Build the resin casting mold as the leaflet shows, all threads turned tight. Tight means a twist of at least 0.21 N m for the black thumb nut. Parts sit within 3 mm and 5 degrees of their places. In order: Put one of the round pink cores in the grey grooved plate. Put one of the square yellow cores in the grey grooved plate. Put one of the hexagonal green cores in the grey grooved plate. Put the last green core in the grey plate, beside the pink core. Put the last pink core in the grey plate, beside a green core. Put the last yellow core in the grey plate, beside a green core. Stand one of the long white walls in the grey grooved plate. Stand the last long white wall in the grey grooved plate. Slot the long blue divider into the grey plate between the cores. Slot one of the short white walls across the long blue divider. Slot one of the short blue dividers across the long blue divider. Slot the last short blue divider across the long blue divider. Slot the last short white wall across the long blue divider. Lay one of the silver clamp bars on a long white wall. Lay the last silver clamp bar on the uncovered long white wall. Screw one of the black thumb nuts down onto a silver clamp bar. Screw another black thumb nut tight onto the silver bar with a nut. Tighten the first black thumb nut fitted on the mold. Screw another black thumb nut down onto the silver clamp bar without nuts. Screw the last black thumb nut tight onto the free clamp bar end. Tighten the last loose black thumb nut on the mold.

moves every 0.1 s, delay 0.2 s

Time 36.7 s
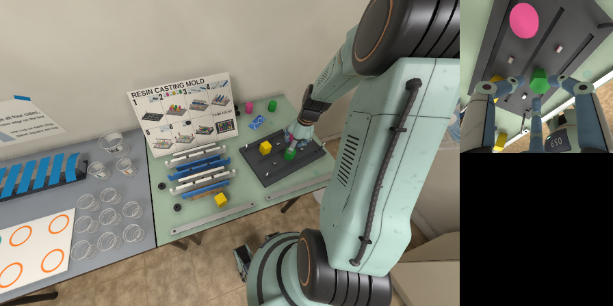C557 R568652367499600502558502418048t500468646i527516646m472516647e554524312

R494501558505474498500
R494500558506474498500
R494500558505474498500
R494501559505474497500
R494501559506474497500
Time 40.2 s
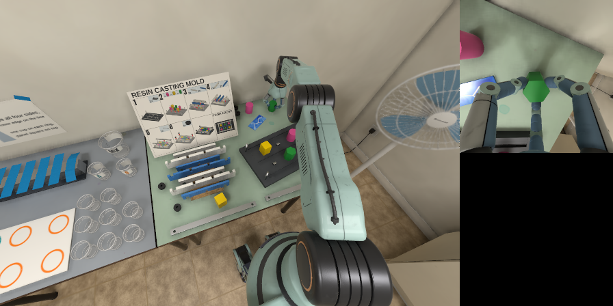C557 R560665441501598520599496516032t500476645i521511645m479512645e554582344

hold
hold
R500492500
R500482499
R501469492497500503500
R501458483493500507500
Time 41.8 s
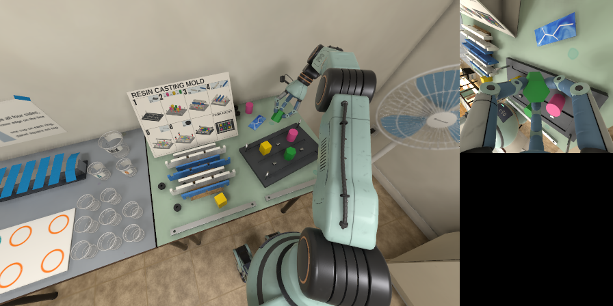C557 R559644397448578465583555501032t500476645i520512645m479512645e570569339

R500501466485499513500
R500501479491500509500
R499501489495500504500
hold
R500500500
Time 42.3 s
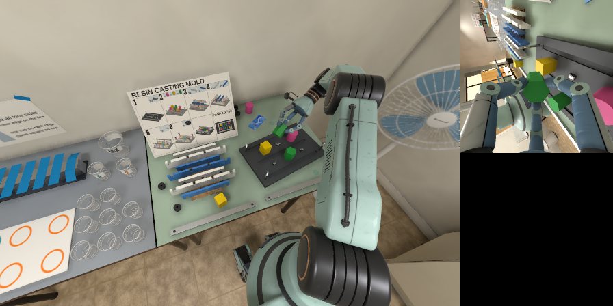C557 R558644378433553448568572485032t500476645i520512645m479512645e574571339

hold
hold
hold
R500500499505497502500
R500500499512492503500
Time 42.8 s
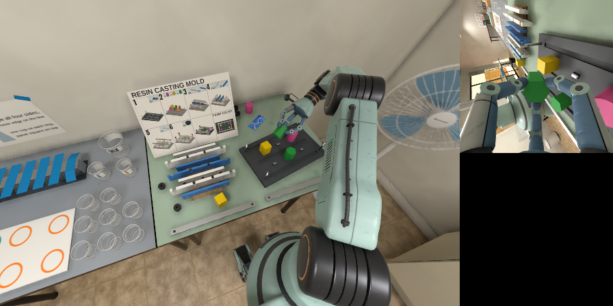C557 R558644378433552447568572484032t500476645i520512645m479512645e574571339

R499499499522486504500
R499498499531480504500
R499498498535475504500
R499498497534472504500
R499498498533470503500i471482482m530481480
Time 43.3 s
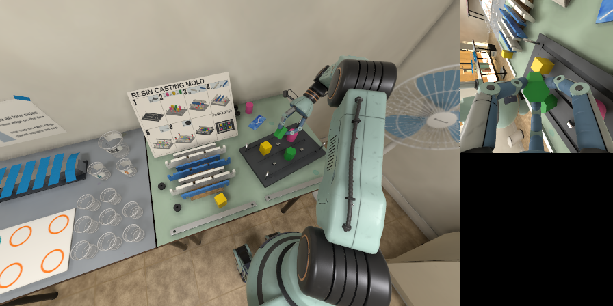C557 R558644378443570456559572537032t500476645i520512645m479512645e570557334

R500498498532468501500
R499498498530466499500
R499499498528465498500
R499499498526463496500
R499500498524462495500
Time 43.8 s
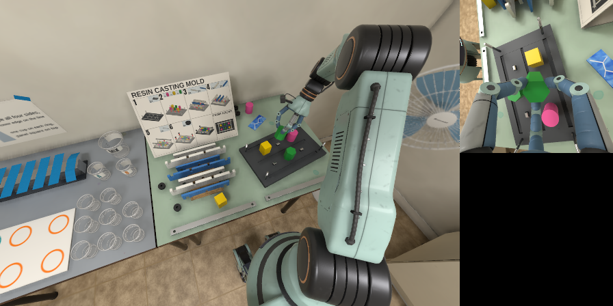C557 R559644377464590474514532594032t500476645i520511645m479512645e562539325

R499509498521464494500
R499518498517467493500
R499521498511476494500
R499519499506486496500
R500511500503494498500
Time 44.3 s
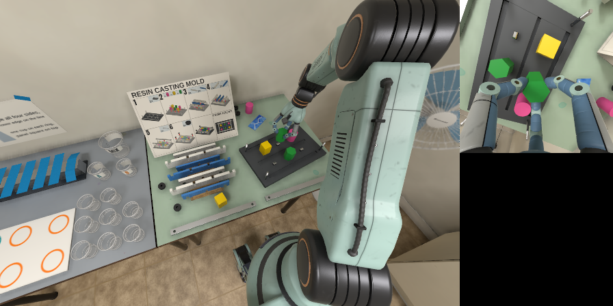C557 R559651377485599492456500590032t500476645i520511645m479512645e555531318

R500503500
hold
hold
hold
R500502500
R501505500
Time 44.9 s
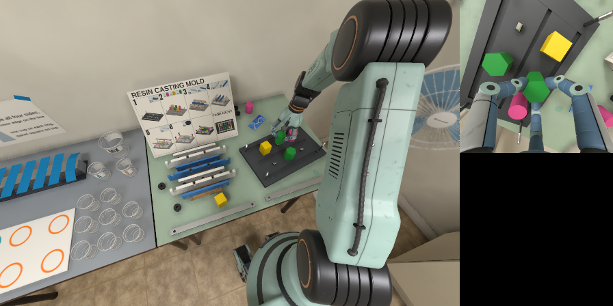C557 R559654377487599494451499587032t500476645i520511645m479512645e554531319

R501508500
R500511500
R500513500
R500512500
R500509500
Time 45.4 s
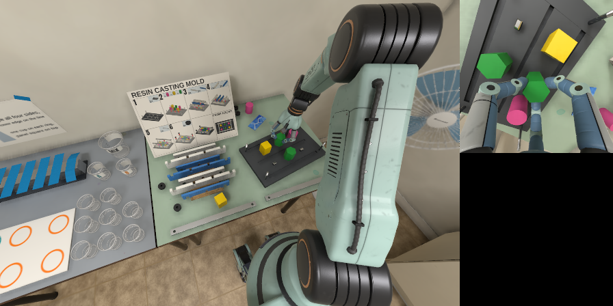C557 R559659377487599494451499587032t500476645i520511645m479512645e555534321

R500505500
R500502500
R500501499
Ri472482482
hold
Rt500520490i478485487m524485486
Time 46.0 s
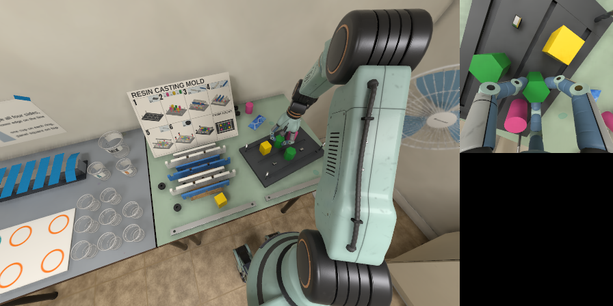C557 R559661377487599494451499587032t500476645i521511645m478512646e555535323

R500501500t500507498i492495497m509495497
Rt500499500i501500500m499500500
Rt500497500i502502500m497501500
Rt500497500i502501500m497501500
hold
Rt500499500m499501500
Ri502501500
Rt500499500i503502500m499501500
Rt500498501i503502501m499502501
Rm498502501
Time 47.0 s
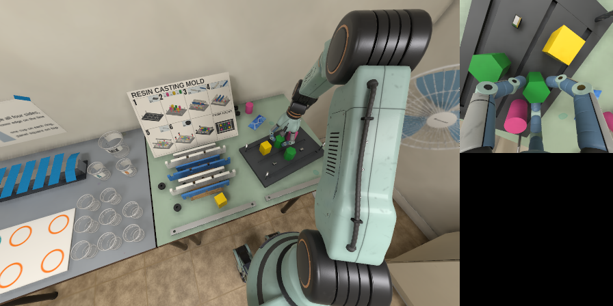C557 R559662377487599494451499587040t500472646i524513646m475514646e555536323

Rt500498501
hold
R500499500
R500492500
R500484501500501500500
R497479506500504500500
R493479513500509499500t500496500i504502500m496502500
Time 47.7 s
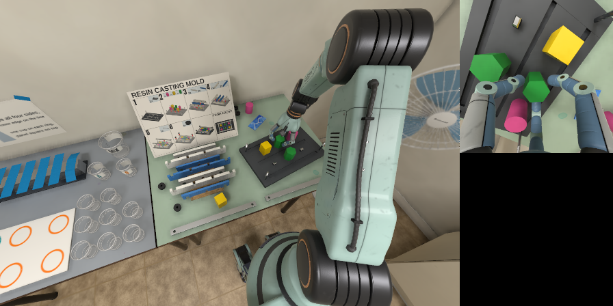C557 R559659377487599494451499587045t500469647i526515646m473515647e555534321

R486486527501518498500
R479495539501527497500t500496500m497502500
R475500547501533497500i502501500
R473501551502535497500
R473500552503536498500
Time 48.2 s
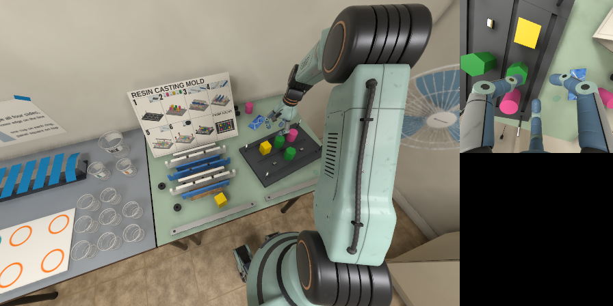C557 R552652390490599499482499598053t500465647i530517647m470517647e550537324

R472500552503537499500
R472501552504537500500
R473502552504536500500
R475504549504533501500
R477509543504530501500
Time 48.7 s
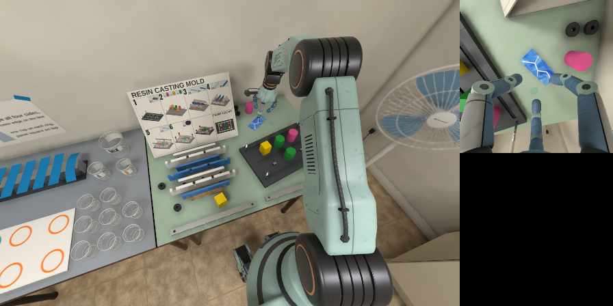C557 R537652419495599509549495587054t500465647i530517647m470518647e542556336

R484514530504521501500
R491516517503512501500
R497510507
hold
R500500501
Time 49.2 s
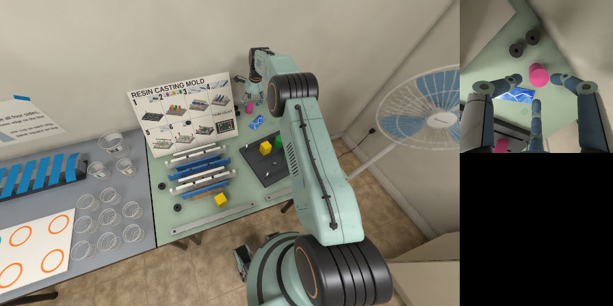C557 R528658435498599515579492561054t500465647i530517647m470518647e538575342

hold
hold
hold
R500503502
R500507503
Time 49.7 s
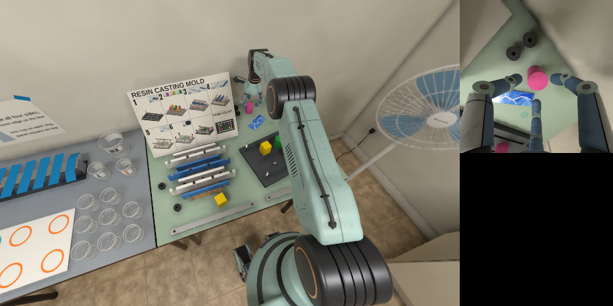C557 R528658436498599515579492561054t500465647i530517647m470518647e538575342

R500513504500501500500
R500515503
R499514502
R499509502
hold
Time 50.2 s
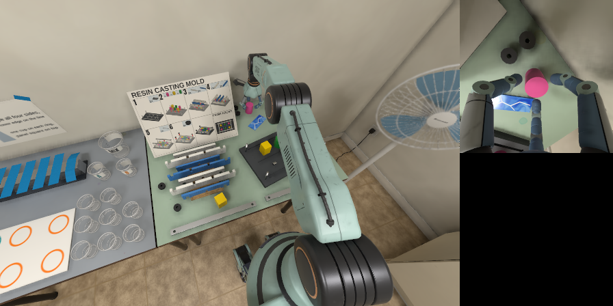C557 R528664437498599515580492560054t500465647i530517647m470518647e538582344

hold
Rt500506500i495497500m505497500
Rt500512500i489494500m511494500
Rt500507500i495497500m505497500
Rt500508497i490494496m511494496
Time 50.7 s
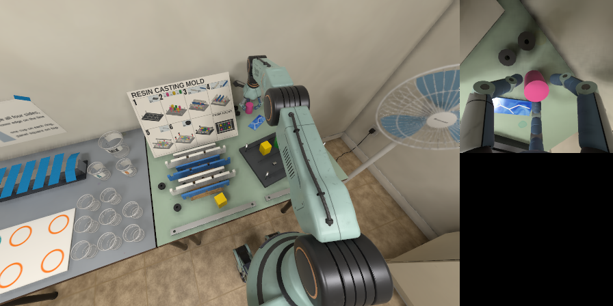C557 R528665438498599515579492560045t500470647i527515647m473516647e538583344

Rt500516493i480489490m521487489
Rt500525487i470483481m531482480
Rt500526487i469483481m532481479
R500500500t500520491i476487487m525485486
Rt500518492i478488489m522486488
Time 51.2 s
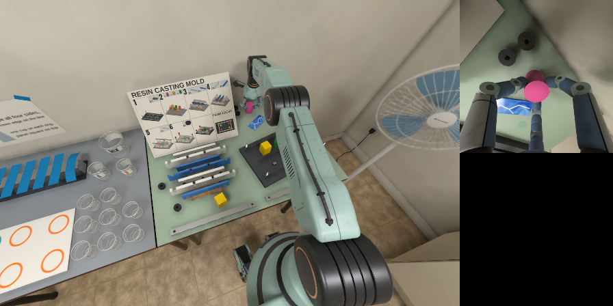C557 R528665438498599515579492560034t500475645i522512645m478513646e538583344

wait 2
R500492500
R501483499500500501500
R502469492497500503500
R504459483492499506500
R507461472487499511500t500520491i475486486m525484485
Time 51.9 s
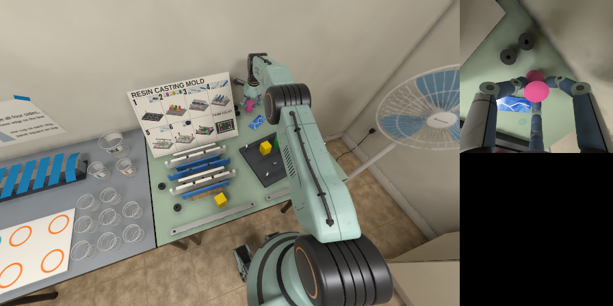C557 R528660437497599515580493560035t500475646i522512645m478513646e539577343

R510470462482500515500t500523489i472485484m528482482
R511484455479500517500t500526487i469483481m531480479
R511494453478499518500
R511499453477499518500i470483481
R511501453477499518500
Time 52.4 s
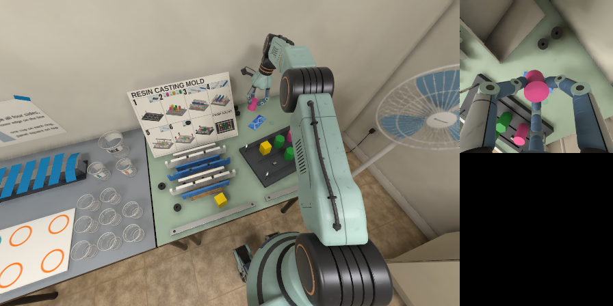C557 R532645418474596487576529558034t500475645i521512645m478513646e549567341

R511502452477499518500
R511502453477499518500
R510503454478499517500
R509503458480499516500
R507501469485500512500
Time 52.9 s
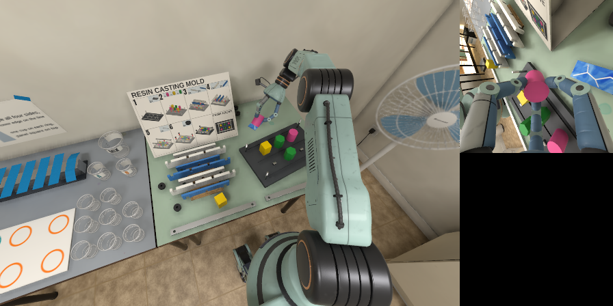C557 R536644391446569451558572537034t500475645i521512645m478513646e559570341

R504501481490500508500
R502501491494499504500t500523489i473484484m529482482
Rt500518492i479488489m522486487
hold
R500500499
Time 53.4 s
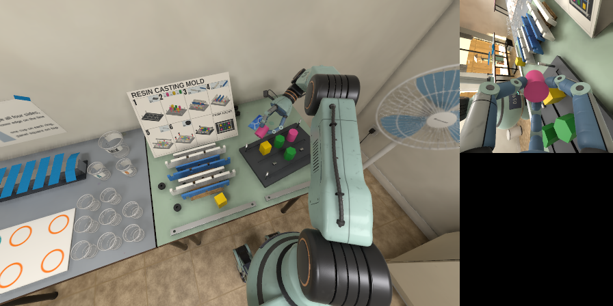C557 R539644379437548439546586522034t500475646i521512645m478513646e563574342

hold
hold
hold
R501493497503500497500
R503488492507500494500
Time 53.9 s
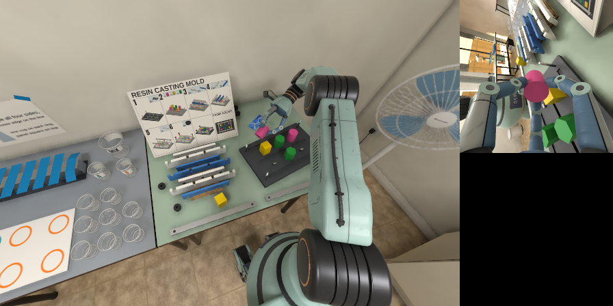C557 R539645379437548439546586522034t500475646i521512645m478513646e563574342

R505489484512500490500t500519491i478487488m524484486
R507493478517501485500t500522490i475485486m527483484
R509495475520500482500t500524488i472483483m530481481
R510497473521499482500t500526487i471483481m531480479
R510498473522499481500
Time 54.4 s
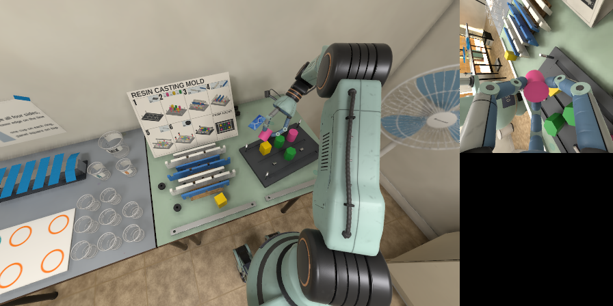C557 R542641370450574455563567541034t500475646i521512645m478513646e559544329

R509499473522500481500
R509500472521500481500
R509505472521500481500
R509517475519500482500
R508528478517500484500
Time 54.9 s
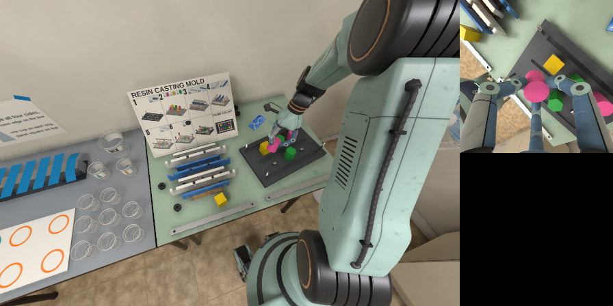C557 R548642357481598492578520559034t500475645i521512645m478513646e550518303

R505527485512500489500
R503520492507500494500
R501511497503500497500
Rt500523489i474484485m529482482
Rt500518493i480487490m522485488
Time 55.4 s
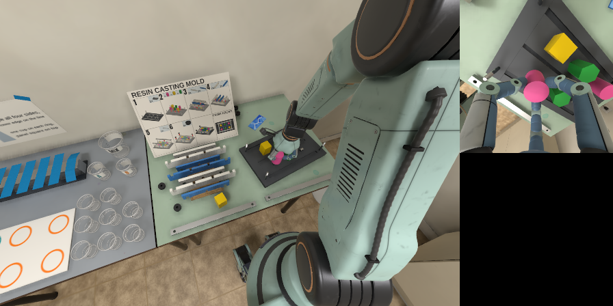C557 R551654350499599511579494561034t500475646i521512645m478513646e547516300

Rt500518492
hold
hold
R500502501
R500504501
R500508501
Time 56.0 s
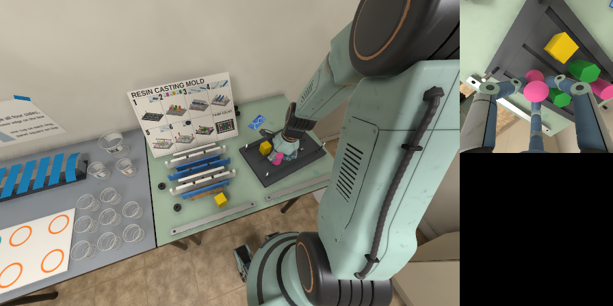C557 R551654350499599511579494561035t500474646i522512645m478512646e547516300

R500511500
R500513500
R500512500
R500509500
R500506500
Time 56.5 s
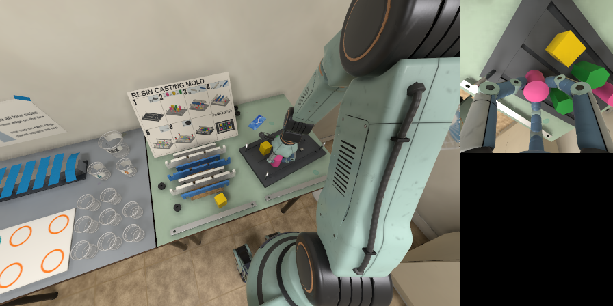C557 R551660350499599511579494561035t500474646i522512645m478512646e547520305

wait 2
Rt500515494i483490492m518488491
Rt500505498i494496498m506496498
Rt500499500i501500500m499500500
Rt500497500i503502500m497502500
R500501500t500496500i503502500m497502500
hold
Ri502501500m498501500
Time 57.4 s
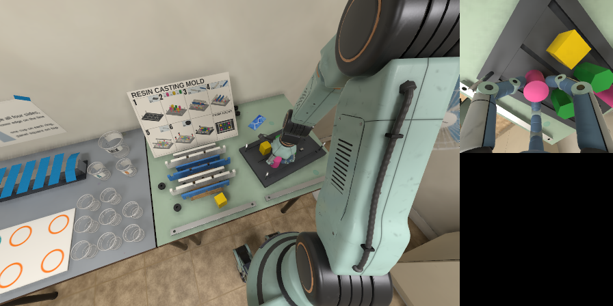C557 R551661350499599511579494561040t500472646i524513646m475514646e547521307

Rt500499500i502502500m498501500
Rt500499500m498501500
Ri502502501
hold
Rt500499501
hold
R500499500
R500491500
R499482499499499500500
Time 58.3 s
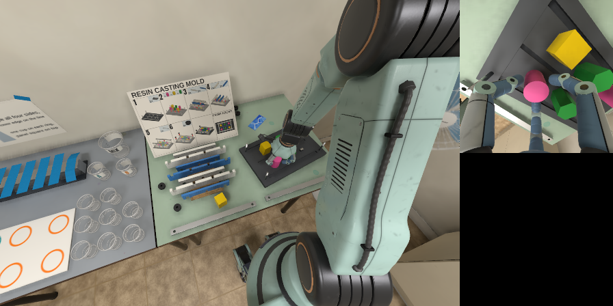C557 R551661350499599511579494561048t500467647i528516647m472516646e547520306

R493473495499495500500
R485469490499489499500t500497500i503502500m497502501
R472478479499480498500
R460491471498471497500m497502500
R454498467498466497500
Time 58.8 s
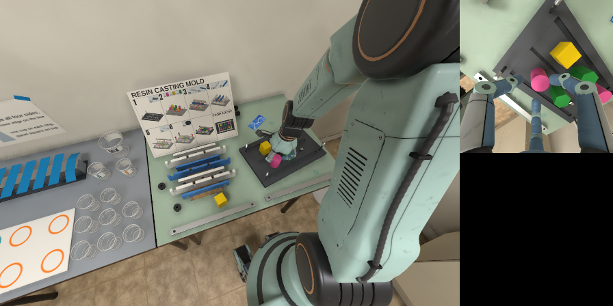C557 R544649345499600510567494574052t500465647i530517647m470517647e544513293

R451500464497464497500
R450500463497463498500
R450500463497463499500
R449500464497463499500
R450502464497463499500
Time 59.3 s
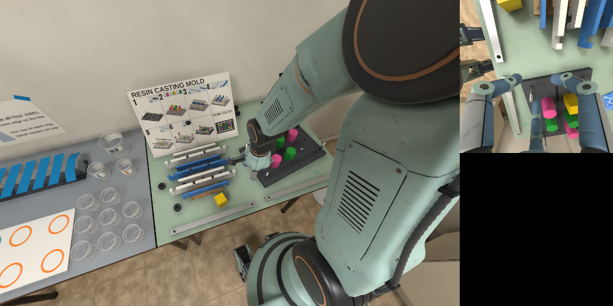C557 R518648326500600505506495600055t500465647i531518647m469518646e536510284

R453510466496465500500
R457519469496469500500
R469522478498478500500
R483521487499487501500
R493513494499494501500
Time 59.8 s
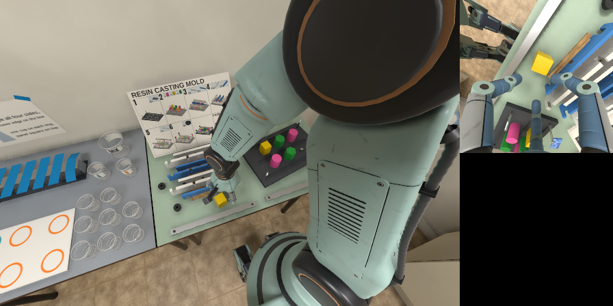C557 R495654309501600501450500586055t500465647i531518647m469518646e523513285

hold
hold
hold
hold
R496503501499500501500
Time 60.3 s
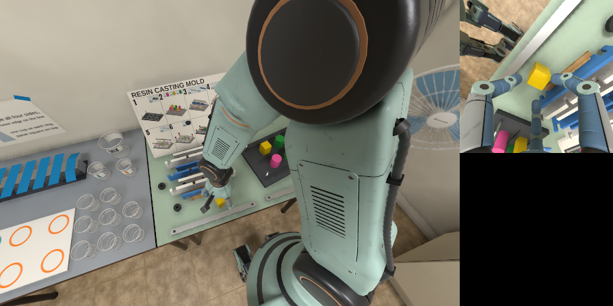C557 R493658308500600500445500584055t500465647i531518647m469518646e520515287

R493507502
R494513502
R497517501
R500515500
R500510500
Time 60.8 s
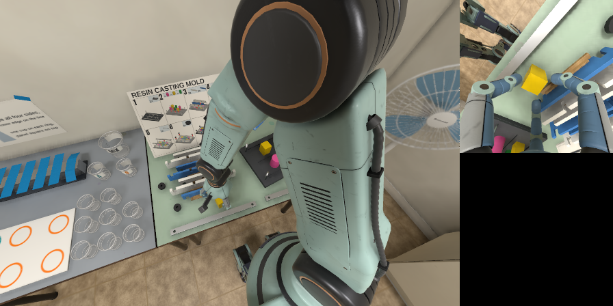C557 R490663308500600499445500584055t500465647i531518647m469518646e516519291

R500505499
hold
hold
Rt500507500i495497500m505497500
Rt500512500i489494500m510494500
Rm510494500
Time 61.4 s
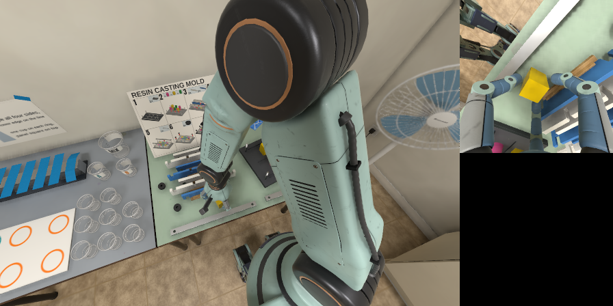C557 R490666308500600500445500584055t500465647i531518647m469518646e514521293

Ri495497500m504498500
Rt500505498i494497498m506497498
Rt500515493i482490491m518490491
Rt500522489i472484484m528484484
Rt500519491i475486486m526486486
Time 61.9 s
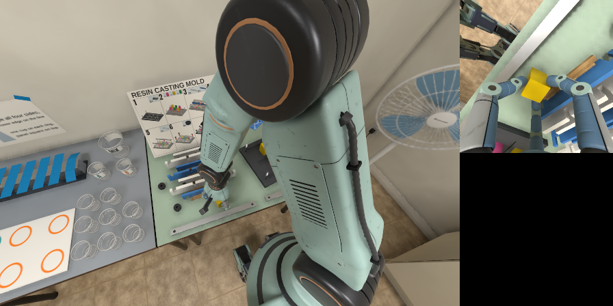C557 R490666308500600500445500584038t500475647i524514647m475514647e514521293

Ri475487486m526486486
Ri475488486
hold
R500499500
R500492501
R502483502499500501500i474489486m527486486
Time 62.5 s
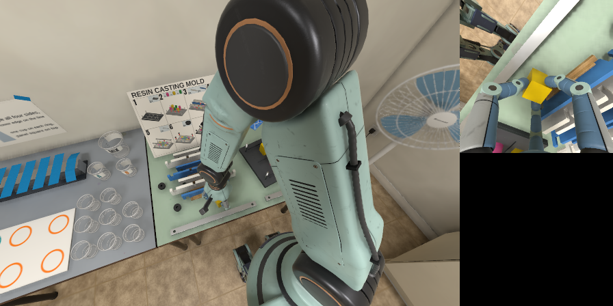C557 R490665308500600500445500584033t500478645i522511646m476513646e514520293

R508469506497500503500
R515457511494500506500
R523454517490501511500
R528456523486501515500
R532464527484500517500
